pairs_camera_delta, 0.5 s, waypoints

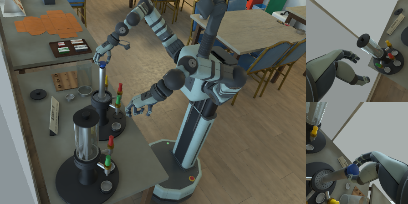R -261 -204 1293, -17 74 65, -86 21 -46, 31, tips 13 18 104, 20 61 105, 5 62 105, -8 36 47. L -52 43 925, -15 73 67, 98 3 19, 55, tips 13 -5 104, 20 -73 105, 6 -73 106, -8 -34 55. Base. Camera 1939, 16 -73 -66

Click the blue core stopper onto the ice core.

R: position x=-1 y=+6 z=+6 grip=-16 thumb thumb_x=+1 thumb_y=+10 thumb_z=-2 index index_x=-1 index_y=-4 index_z=-1 middle middle_x=+0 middle_y=-5 middle_z=-2 ring ring_x=+0 ring_y=+0 ring_z=+0 | L: grip=+1 thumb thumb_x=+0 thumb_y=+0 thumb_z=+0 index index_x=+0 index_y=+0 index_z=+0 middle middle_x=+0 middle_y=+0 middle_z=+0 ring ring_x=+0 ring_y=+0 ring_z=+0 | base forward=+0 left=+0 turn_left=+0.0
